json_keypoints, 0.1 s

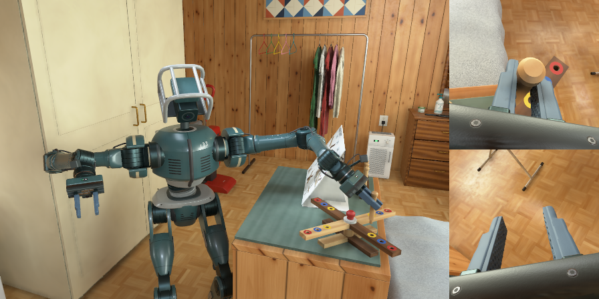R 415 -379 1024, 81 7 -58, 8 -100 0, 41. L 624 523 1019, 65 50 -57, 61 -79 -1, 15. Base. Camera 1465 -226 1544, -91 26 -31, 27 96 -1
{"right": {"points": [317.4, -386.5, 1092.9, 412.6, -348.0, 1023.7, 417.5, -409.1, 1023.6]}, "left": {"points": [546.2, 462.7, 1087.1, 634.9, 509.3, 1018.8, 613.7, 536.9, 1019.0]}, "base": [0.0, 0.0, 0.000]}

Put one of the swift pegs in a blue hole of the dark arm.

{"left": {"points": [559.1, 460.2, 1085.1, 643.4, 512.6, 1016.8, 631.0, 528.7, 1016.9]}, "base": [-0.1, 0.1, 0.000]}
